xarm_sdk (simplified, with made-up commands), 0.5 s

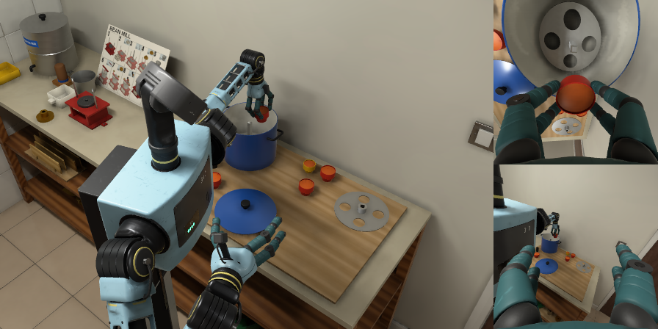R 295 -117 592, -7 99 -10, 96 10 27, 112, tips 19 -66 131, 19 66 131, -19 66 131, -19 -66 131. L 41 729 258, 15 6 -99, 24 97 9, 41, tips 19 28 131, 19 -29 131, -19 -28 131, -19 28 131. Base. Camera 525 -745 1363, -26 70 -66, 94 34 0
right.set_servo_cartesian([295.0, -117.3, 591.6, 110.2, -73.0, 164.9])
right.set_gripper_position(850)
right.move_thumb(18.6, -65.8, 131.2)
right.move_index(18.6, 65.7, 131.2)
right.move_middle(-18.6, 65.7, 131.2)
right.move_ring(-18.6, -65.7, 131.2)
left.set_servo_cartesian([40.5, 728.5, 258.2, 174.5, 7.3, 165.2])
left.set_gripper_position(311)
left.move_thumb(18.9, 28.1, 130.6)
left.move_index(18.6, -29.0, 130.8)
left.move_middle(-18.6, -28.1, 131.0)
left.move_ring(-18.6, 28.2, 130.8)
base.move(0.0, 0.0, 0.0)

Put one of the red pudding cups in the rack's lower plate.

right.set_servo_cartesian([295.0, -117.4, 591.6, 109.9, -73.0, 165.1])
left.set_servo_cartesian([41.6, 728.2, 209.3, 174.6, 7.3, 165.2])
left.set_gripper_position(197)
left.move_thumb(18.6, 20.3, 128.8)
left.move_index(18.6, -16.2, 127.7)
left.move_middle(-18.6, -15.7, 127.8)
left.move_ring(-18.6, 16.4, 127.6)
base.move(0.0, 0.1, 0.0)
